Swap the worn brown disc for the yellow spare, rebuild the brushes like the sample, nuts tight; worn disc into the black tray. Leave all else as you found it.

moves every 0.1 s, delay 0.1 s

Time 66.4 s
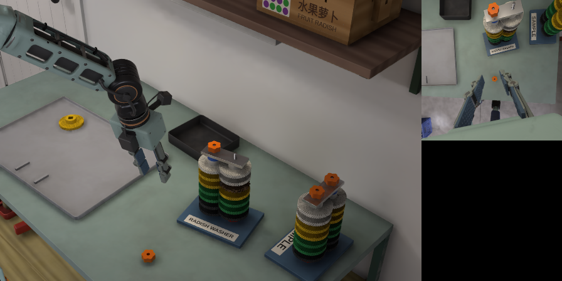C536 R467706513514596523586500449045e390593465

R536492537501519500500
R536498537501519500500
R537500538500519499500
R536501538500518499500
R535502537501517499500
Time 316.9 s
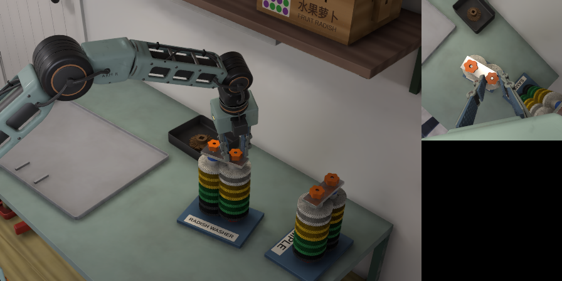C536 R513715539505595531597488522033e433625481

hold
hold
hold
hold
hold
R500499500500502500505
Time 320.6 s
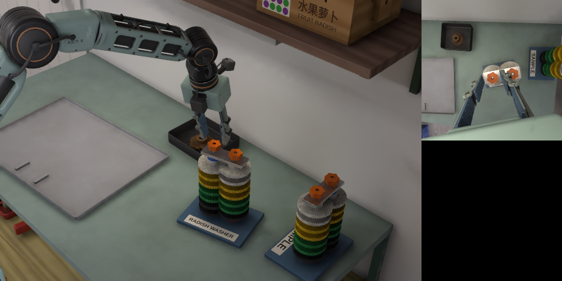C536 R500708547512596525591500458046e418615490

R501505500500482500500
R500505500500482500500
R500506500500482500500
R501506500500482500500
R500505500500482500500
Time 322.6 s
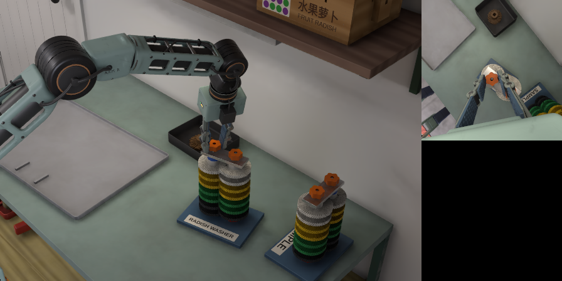C536 R500714547490596525593500537033e433628487

hold
hold
hold
R500501500500508500500
R500501500500518500500
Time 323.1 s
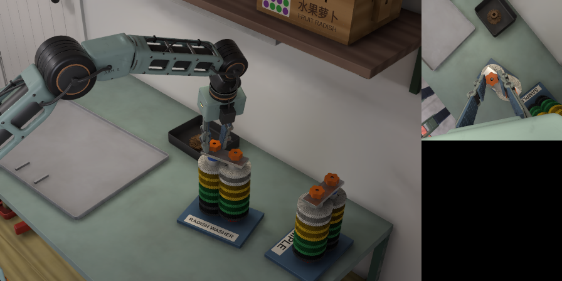C536 R500714547490596525593500536032e433628487

R500501500500527500500
R500501500500533500500
R500501500500536500500
R500501500500537500500
R500501500500536500500
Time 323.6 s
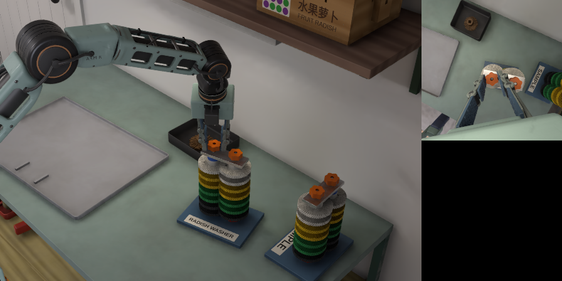C536 R500714547504596527599500486032e425619488

R500500500501537500500
R500500501501537500500
R500500501500537500500
R500500501501536500500e481502524
R500500501501537500500
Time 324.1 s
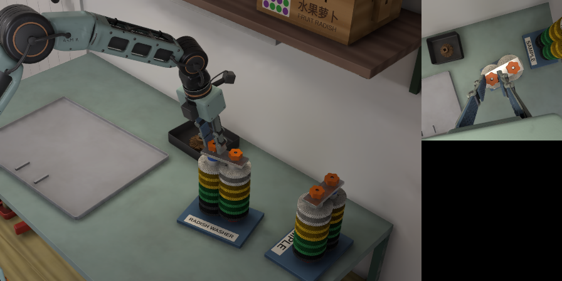C536 R500714547520596518568499426032e414615496

R500500502501536500500
R500500502501537500500
R500499502501537500500
R500499502501535500500
R500499502501529500500
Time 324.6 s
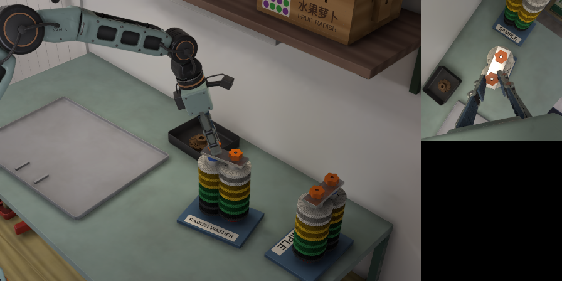C536 R500715547527596500505499400032e406621509

R499499502501523500510
R499499502501512500509
R499500502501504500500
hold
hold
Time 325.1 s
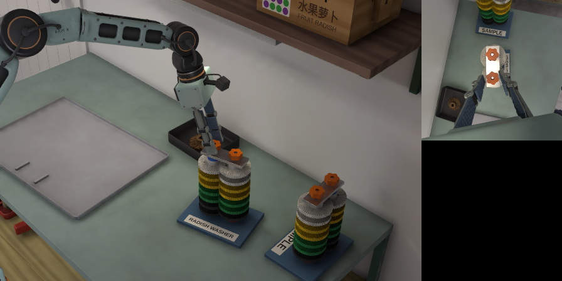C536 R500714547526596492471500404041e405626515

R500500500
hold
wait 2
R500500500499490500500
R500500500498479500500
R501500499498468500500
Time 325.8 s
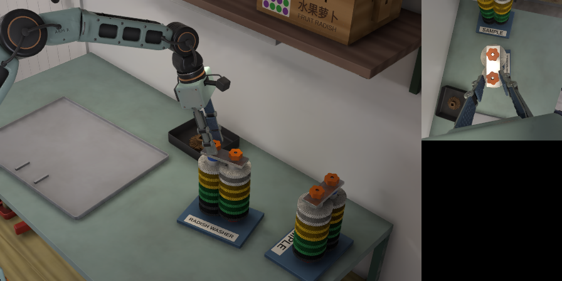C536 R500715548526596493476499403041e405625514

R500500499497460500500
R500500499497457500500
R500500499497457500500
R501500499497457499500
R500500499497457499500
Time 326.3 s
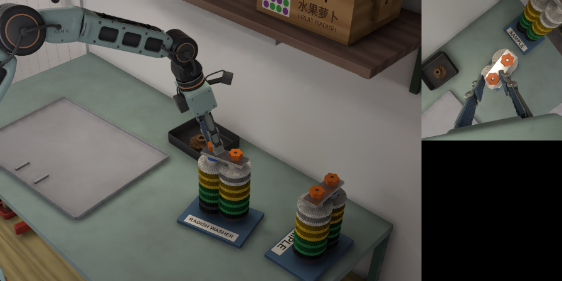C536 R499715547526596508546495411041e409617503

R500500499497457499500
R500500499497456498500
R500501499498456498500e516500481
R500501499498457498500
R500501500499457497500
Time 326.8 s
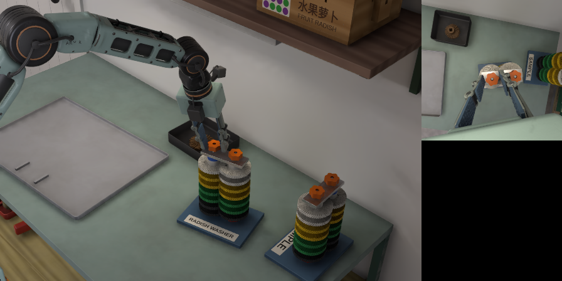C536 R499714547517596521595489472041e417615491

R500500499499457497500
R500500499499456497500
R500501499499456497500
R501501499500456497500
R500500499501458497500
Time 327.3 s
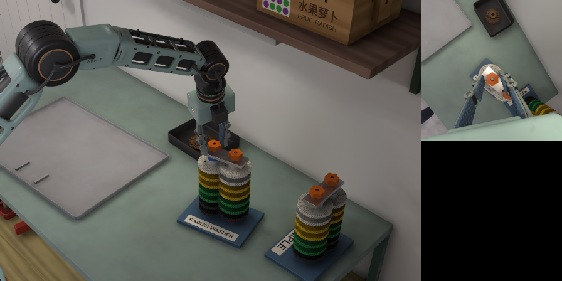C536 R499715547502596527585484551041e428620484

R500501500501464498500
R500501500500474498490
R500501500500485499500
R500500500
hold
